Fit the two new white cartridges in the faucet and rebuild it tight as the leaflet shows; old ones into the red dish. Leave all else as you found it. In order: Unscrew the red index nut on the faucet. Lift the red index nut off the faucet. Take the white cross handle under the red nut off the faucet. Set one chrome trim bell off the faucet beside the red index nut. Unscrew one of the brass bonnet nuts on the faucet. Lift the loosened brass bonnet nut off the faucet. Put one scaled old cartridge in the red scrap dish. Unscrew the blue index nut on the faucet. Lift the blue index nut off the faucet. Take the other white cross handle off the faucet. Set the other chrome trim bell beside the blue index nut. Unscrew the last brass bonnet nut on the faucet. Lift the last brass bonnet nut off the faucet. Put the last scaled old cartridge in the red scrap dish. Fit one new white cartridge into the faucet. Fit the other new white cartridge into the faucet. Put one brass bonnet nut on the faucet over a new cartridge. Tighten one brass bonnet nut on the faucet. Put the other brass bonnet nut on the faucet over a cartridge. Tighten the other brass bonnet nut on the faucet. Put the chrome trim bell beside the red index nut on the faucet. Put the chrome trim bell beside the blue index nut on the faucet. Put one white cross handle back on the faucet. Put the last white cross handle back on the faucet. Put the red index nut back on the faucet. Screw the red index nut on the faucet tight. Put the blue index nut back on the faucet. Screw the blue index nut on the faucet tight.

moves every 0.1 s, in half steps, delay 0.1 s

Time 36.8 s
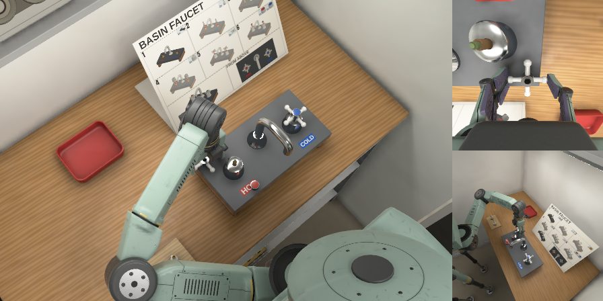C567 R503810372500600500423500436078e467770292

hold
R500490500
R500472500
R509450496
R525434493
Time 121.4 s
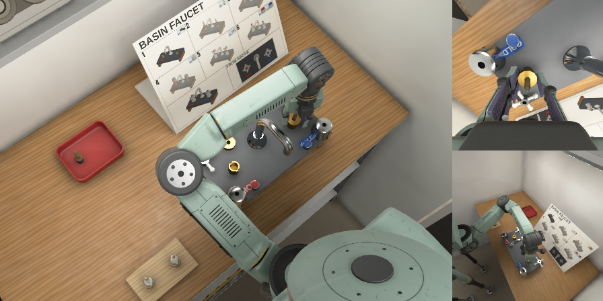C567 R560803400500600500406500466034e489759346

R500500500500390500500e499506503
R500500500500390500500e501496497
R500500500500392500500e500500500
R500500500500392500500e502490495
R500500500500392500500e503482492
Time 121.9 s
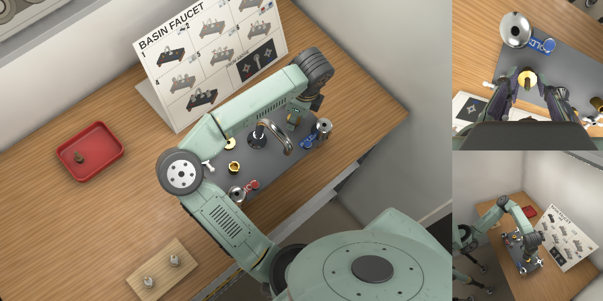C567 R560803400500600500475500403034e489759345

R500500500500398500500e502490495
R498500501500434500500
R498500501500474500500
hold
hold
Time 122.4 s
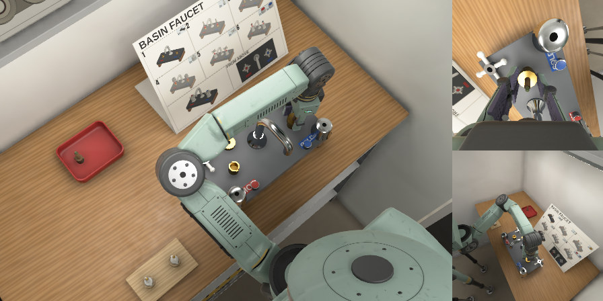C567 R560803400500600500523500403034e490757344

R498500501500502500510
R498500501500506500509
R500500500500516500500
R500500500500534500500e496520511
R500500500500566500500
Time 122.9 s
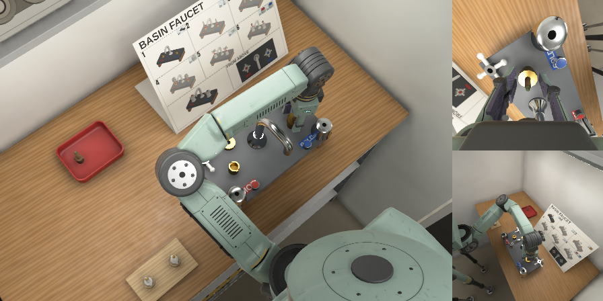C567 R560803400500600500511500401043e489758345

R500500500500594500500
R502500499500608500500
R502500499500612500500
R500500500500612500500e501516511
R500500500500614500500e501508506
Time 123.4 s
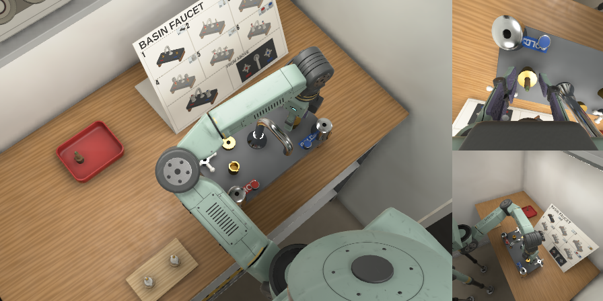C567 R560803400501600500428500430043e488767350

R500500500501612502500e500498500
R500502500500612500500e502504504
R500500500500612500500e499498498
R500500500500612500500e502504504
R500500500500612500500e499498498
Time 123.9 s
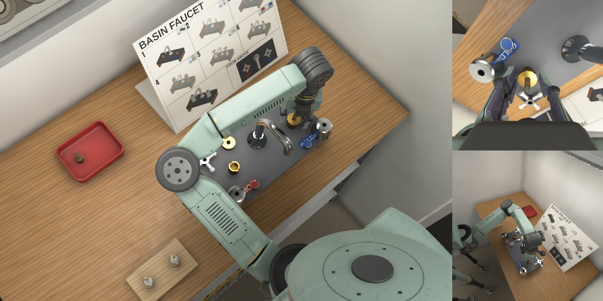C567 R560803400500600500402500522043e488768350

R500500500500612500500e500502500
R500498500500612500500e499496498
R500500500500610500500e500492496
R500500500500610500500e499496498
R500500500500612500500e499500498
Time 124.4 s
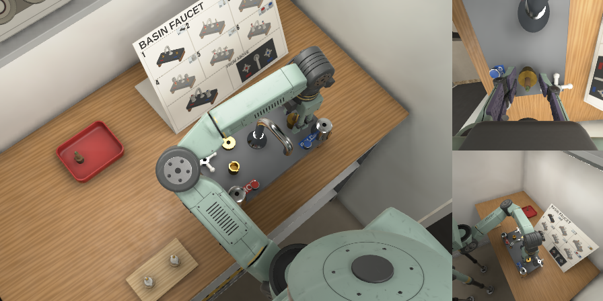C567 R560803400500600500465500594043e489767350

R500500500500612500500e498504501
R500500500500614500500e499500498
R500500500500610500500e498504501
R500500500500612500500e499498498
R500500500500612500500e500500500
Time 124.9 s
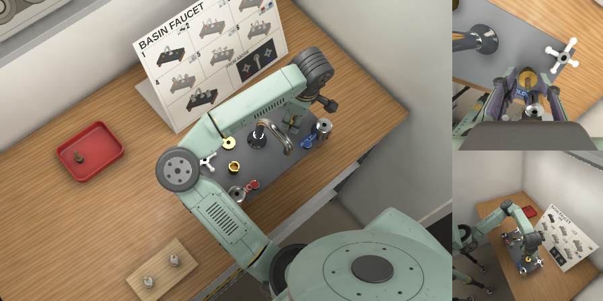C567 R560803400500600500560500580043e488767350

R500500500500612500500e500500500
R500500500500614500500e502504504
R500500500500614500500e500500500
R500500500500610500500e501502502
R500500500500612500500e500508504
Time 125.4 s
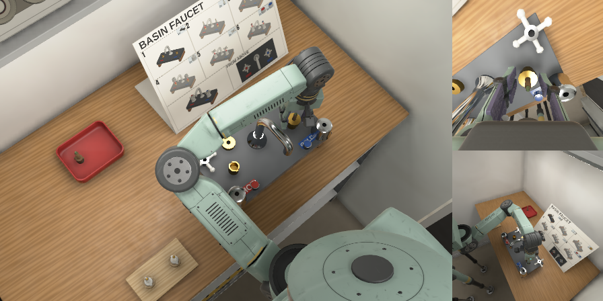C567 R560803400500600500600500494043e488768350

R500500500500612500500e501502502
R500500500500606500500
R500500500500568500500
R500502500500528500500
R500500500
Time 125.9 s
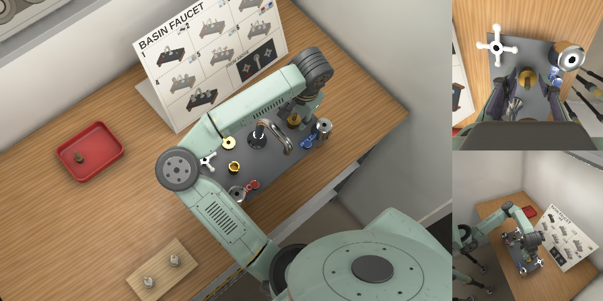C567 R560803400500600500572500431043e488771352

hold
hold
hold
R500500500500498500481
R500500500500496500500
R500500500500484500500
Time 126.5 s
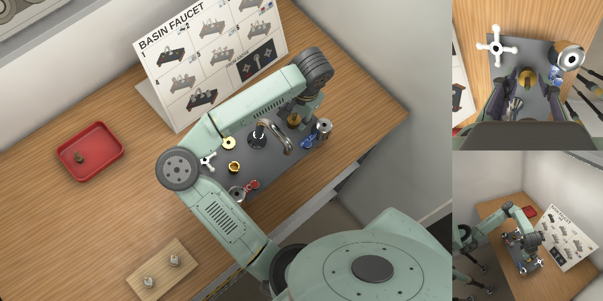C567 R560803400500600500573500432038e488770352

R500500500500466500500
R500500500500434500500e499470483
R500500500500406500500
R500500500500390500500
R500500500500390500500
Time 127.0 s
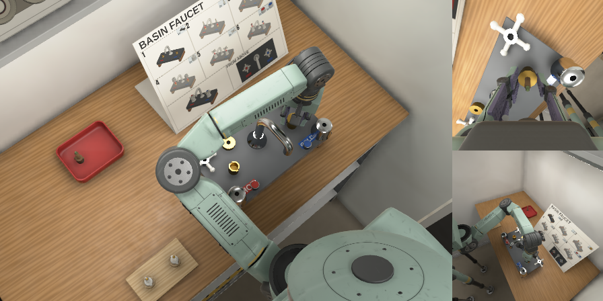C567 R560803400500600500599500487034e489763348

R500500500500386500500e503476488
R500500500500388500500
R500500500500388500500e501496497
R500500500500388500500e500500500
R500500500500386500500e497508503
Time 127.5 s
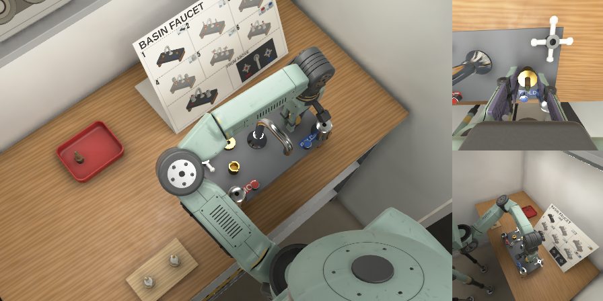C567 R560803400500600500565500576034e489759346

R500500500500388500500e499506503
R500500500500388500500e500502500
R500500500500386500500e499498498
R500500500500388500500e500492496
R500500500500390500500e498504501
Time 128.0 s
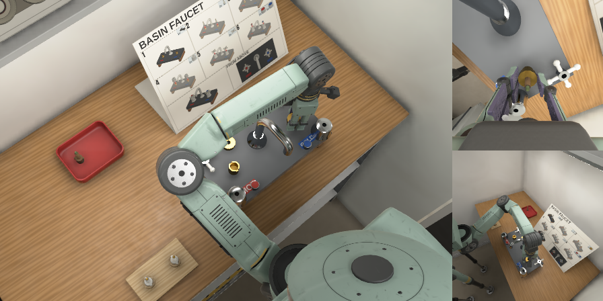C567 R560803400500600500471500596034e489758346

R500500500500390500500e498504501
R500500500500388500500e496506500
R500500500500388500500e500494496
R499500498500386500500e498498496
R499500498500386500500e497504499
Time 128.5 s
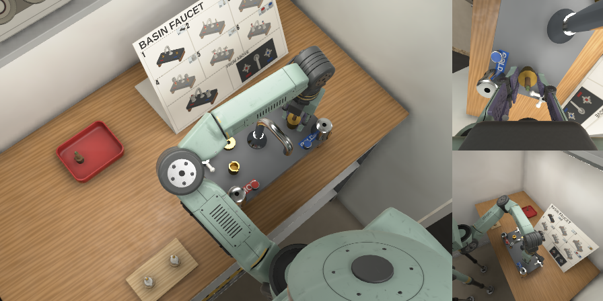C567 R560803400500600500404500529034e489758346

R499500498500386500500e497502499
R500500500500388500500e496506500
R500500500500386500500e500494496
R500500500500386500500e499500498
R499500498500388500500e499498498
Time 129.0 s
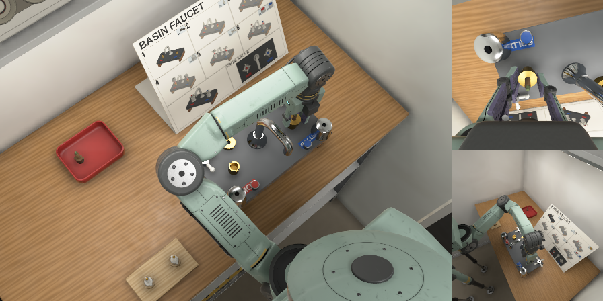C567 R560803400500600500424500435034e489758345

R500500500500390500500e498504501
R500500500500386500500e500494496
R500500500500388500500e502496499
R500500500500394500500e503486492
R500500500500432500500
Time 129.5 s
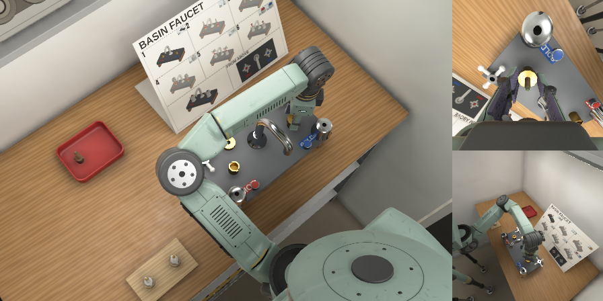C567 R560803400500600500511500401034e490757345

R500500500500472500500
hold
hold
R500500500500502500510
R500500500500504500509
R500500500500516500500
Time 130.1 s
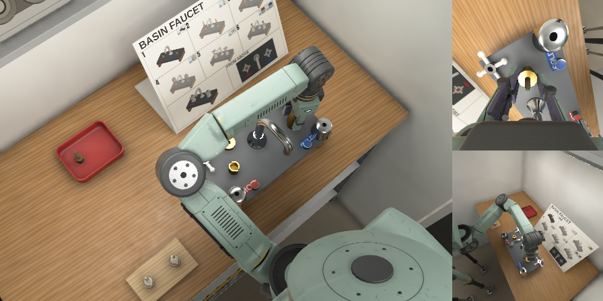C567 R560803400500600500522500402036e490756344

R500500500500534500500
R500500500500566500500
R500500500500592500500e490544522
R500500500500608500500
R500502500500612500500
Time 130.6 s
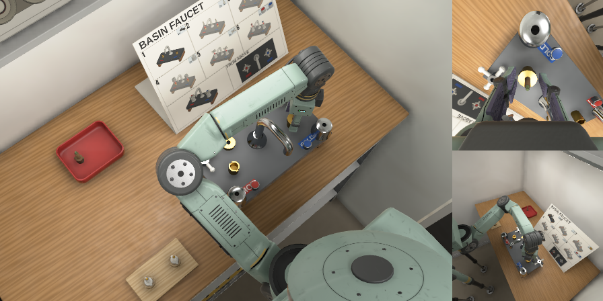C567 R560803400500600500470500404043e489764348

R500502500500612500500e498520510
R500500500500610500500
R500500500501612502500e502496499
R500500500500612500500
R500500500500612500500e500492496
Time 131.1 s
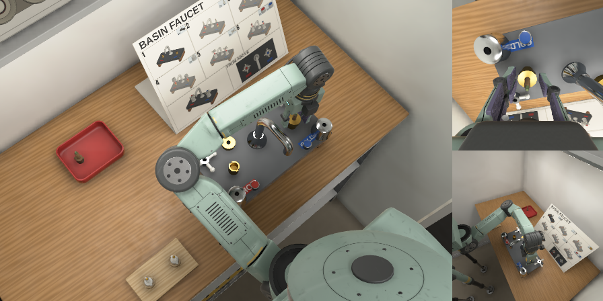C567 R560803400500600500404500473043e489767350

R502500499500612500500
R500500500500612500500e500490496
R500500500500612500500
R498500501500612500500e498494496
R502500499500614500500e498504501
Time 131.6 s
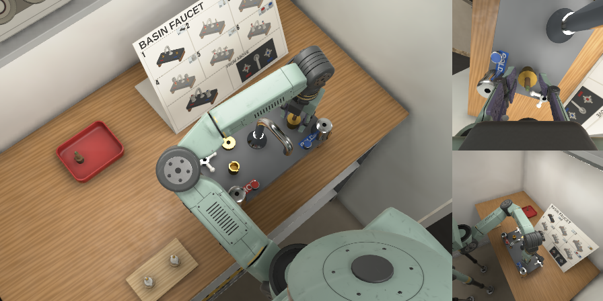C567 R560803400500600500424500565043e489768351

R500500500500614500500e499490494
R500500500500614500500e499500498
R498500501500612500500e500492496
R500500500500612500500e498504501
R500500500500610500500e499498498
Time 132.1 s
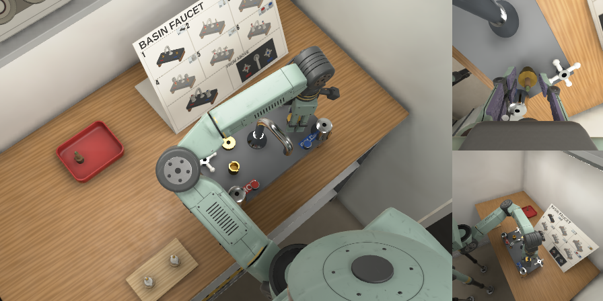C567 R560803400500600500514500599043e489767350

R502500499500614500500e501502502
R500500500500614500500e499498498
R500500500500614500500e499506503
R500500500500610500500e500500500
R500500500500610500500e501504502
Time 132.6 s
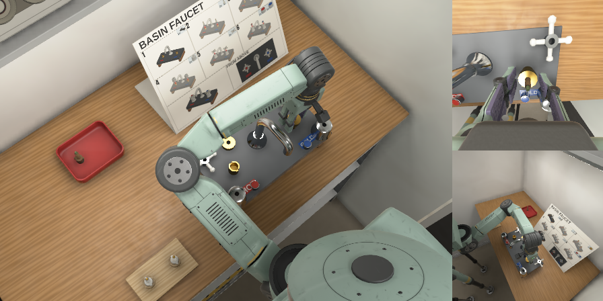C567 R560803400500600500591500542043e488767350

R500500500500612500500e499498498
R500500500500612500500
R500500500500614500500e500508504
R500500500500606500500e501504502
R498500501500566500500
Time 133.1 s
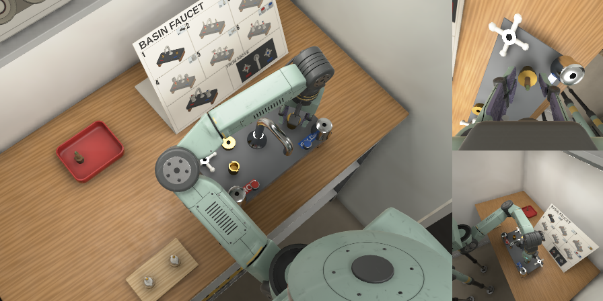C567 R560803400500600500585500447043e488769351

R500500500500528500500
hold
hold
R500500500500498500481
R500500500500494500500
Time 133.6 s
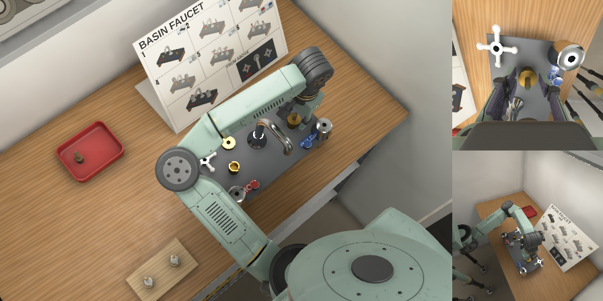C567 R560803400500600500573500431043e488769351

R500500500500482500500
R500500500500466500500
R500500500500436500500
R500500500500408500500
R500500500500392500500e505448473
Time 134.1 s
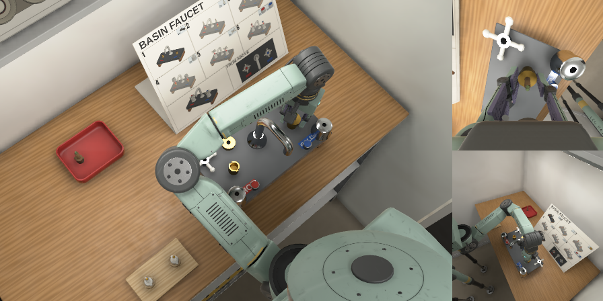C567 R560803400500600500595500468034e488765349

R500500500500386500500e507452477
R498500501498388501500e504478489
R498500501498388501500e503490497
R498500501500388500500e502498499
R500500500501386502500e499504503
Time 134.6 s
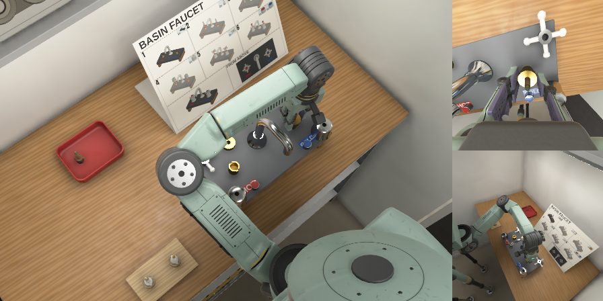C567 R560803400500600500579500562034e489758345

R500500500500388500500e501502502
R500500500500388500500e499504503
R499500498500388500500e503492497
R497500499500386500500e500500500
R499500498498386501500e502498499
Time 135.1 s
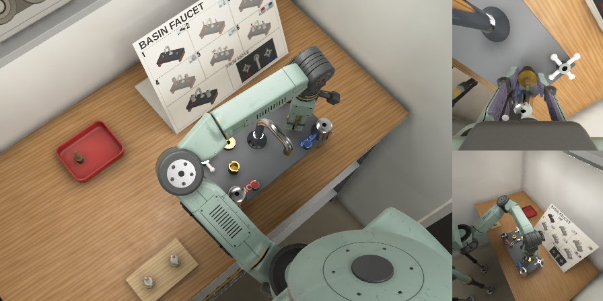C567 R560803400500600500492500600034e489758345

R499500498500386500500e501502502
R499500498500386500500e499504503
R499500498499388498500e498502501
R499500498500388500500e499506503
R499500498500388500500e501496497
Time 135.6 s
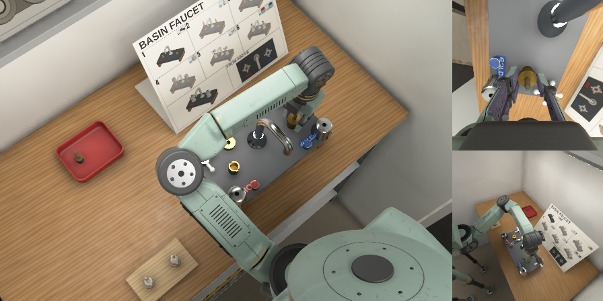C567 R560803400500600501412499547034e489759346

R499500498497388499500e500500500
R500500500499388498500e502496499
R500500500499388498500e499504503
R500500500500388500500e499506503
R500500500500390500500e497502497
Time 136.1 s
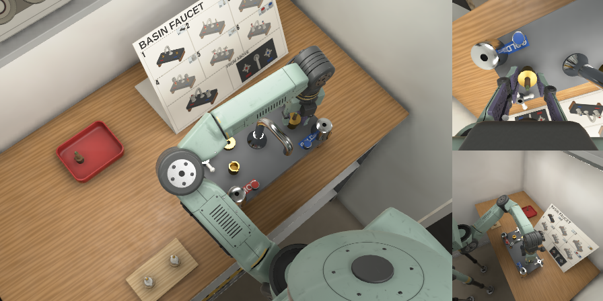C567 R560803400500600500412500452034e489759346

R500500500500388500500e499500498
R500500500500386500500e500494496
R500500500500388500500e498504501
R500500500500386500500e500492496
R500500500500396500500
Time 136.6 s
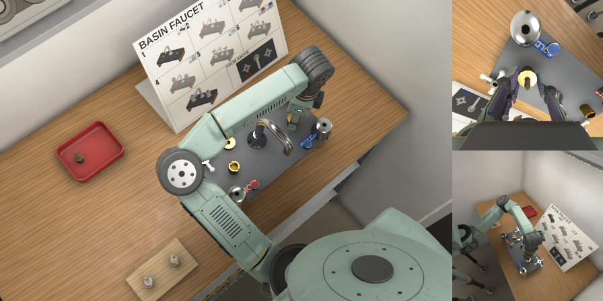C567 R560803400500600500492500400034e489758345

R500500500500430500500
hold
hold
R500500500500500500500
hold
R500500500500500500510
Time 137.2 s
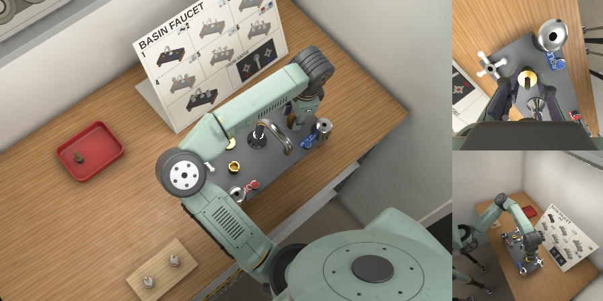C567 R560803400500600500523500403034e490754343

hold
R500500500500504500500
R500500500500516500500
R500500500500534500500
R500500500500566500500e493534519
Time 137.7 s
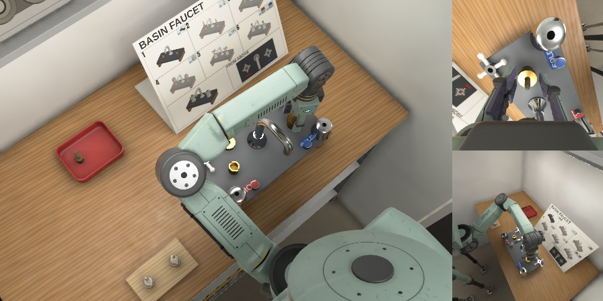C567 R560803400500600500511500401044e490756344

R500500500500594500500
R500502500500610500500
R500500500500612500500
R500500500500612500500e499530516
R500500500500614500500e501518511
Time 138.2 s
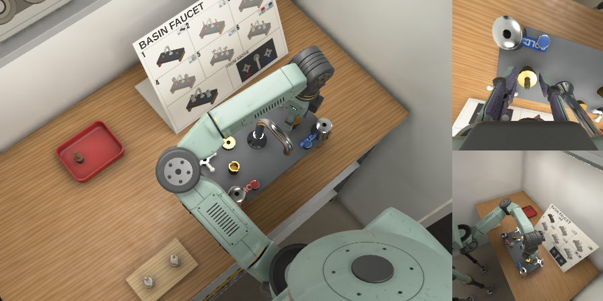C567 R560803400500600500428500430044e488766349

R500500500500614500500e501502502
R500500500500616500500e501502502
R500500500500614500500e500500500
R500500500502614499500e501502502
R500500500502612499500e500500500
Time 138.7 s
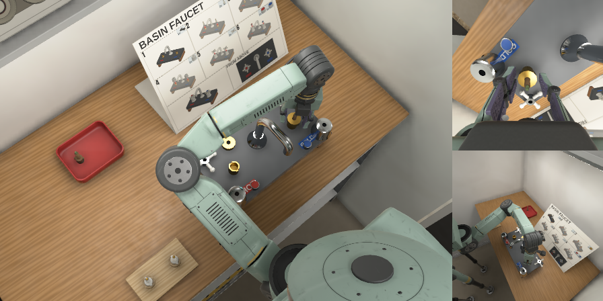C567 R560802400500600500403500523044e489767350

R500500500500614500500e501502502
R500500500500614500500e501500502
R500500500500614500500e501502502
R500500500500612500500e500492496
R500500500500614500500e501502502
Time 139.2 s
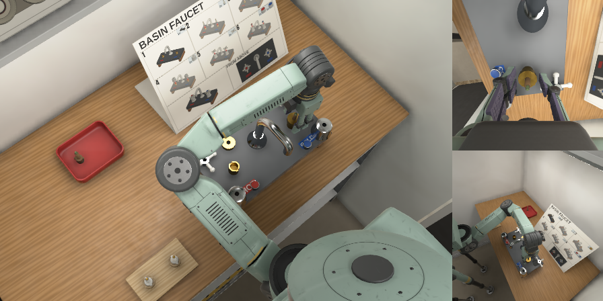C567 R560803400500600500467500594044e489767350

R500500500500614500500e499496498
R500502500500614500500e499506503
R500500500500614500500e501496497
R500500500500614500500e499508503
R500500500500612500500e498496496
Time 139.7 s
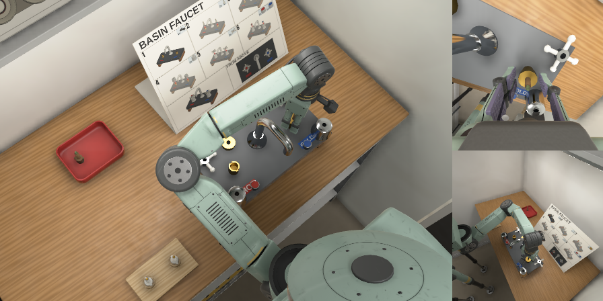C567 R560803400500600500562500578044e489767350

R502500499500612500500e499498498
R500500500500614500500e500492496
R500500500500612500500e499506503
R498500501500614500500e499498498
R500500500500608500500
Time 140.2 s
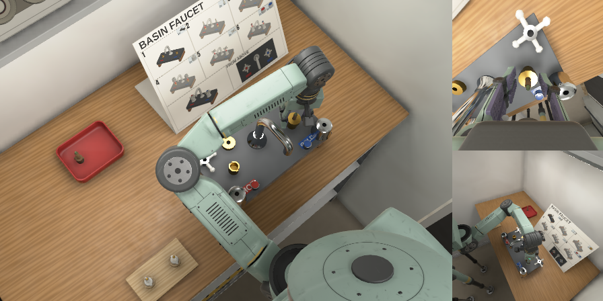C567 R560803400500600500600500490044e489767350

R500500500500568500500
R502500499500530500500
R500500500
hold
R500500500500498500480
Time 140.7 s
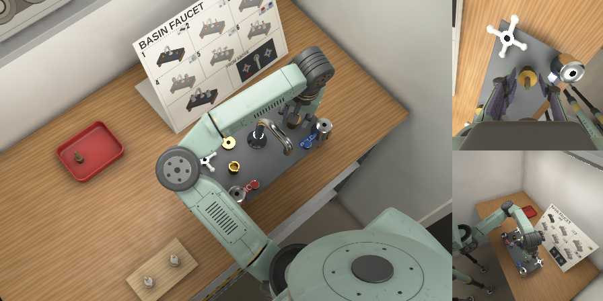C567 R560802400500600500592500460044e489769351

hold
R500500500500496500500
R498500501500484500500
R500500500500466500500
R500500500500434500500
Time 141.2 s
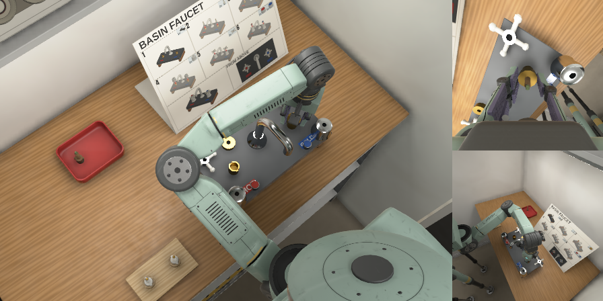C567 R560802400500600500596500471034e489768351

R500500500500404500500e503456477
R500500500500390500500
R500500500500386500500
R498500501500388500500e502482490
R498500501500386500500e498504501
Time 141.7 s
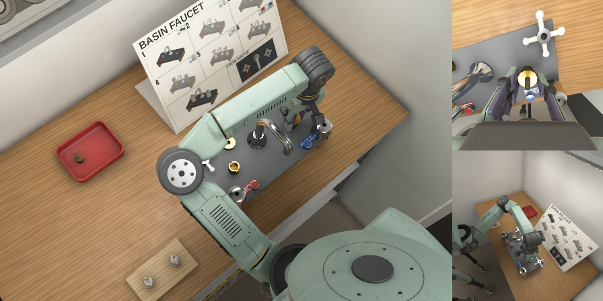C567 R560802400500600500581500559034e490758345

R498500501500386500500e498504501
R498500501500386500500e498504501
R498500501500386500500e500494496
R498500501500388500500e499500498
R498500501500386500500e499498498
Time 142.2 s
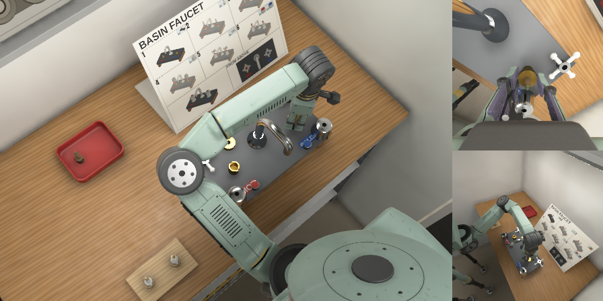C567 R560802400500600500493500600034e490758346

R497500499500388500500e498504501
R497500499500388500500e498504501
R497500499500386500500e499500498
R499500498500386500500e499506503
R499500498500386500500e501496497
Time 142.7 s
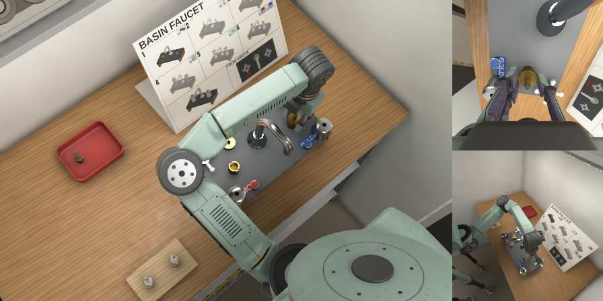C567 R560802400500600500413500549034e489759346

R499500498500386500500e500500500
R499500498500388500500e501496497
R499500498500388500500e500500500
R499500498500388500500e499504503
R499500498500388500500e497502499
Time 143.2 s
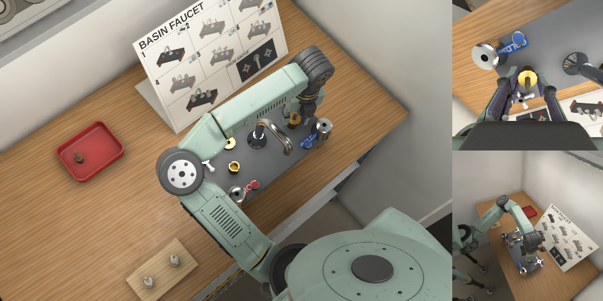C567 R560802400500600500412500453034e489758345

R500500500500386500500e499506503
R500500500500388500500e501502502
R500500500500386500500e499504503
R500500500500388500500
R500498500499396498500e508468483
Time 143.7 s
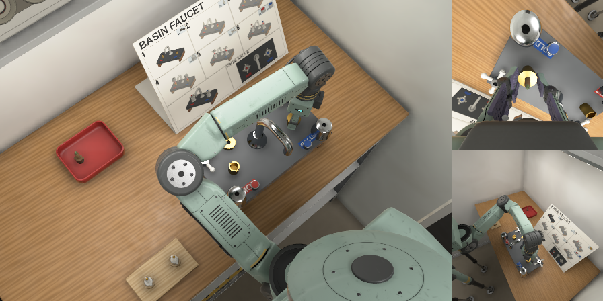C567 R560802400500600500492500400034e489758345

R500492500500430500500
R500488500500472500500
hold
R500496500
hold
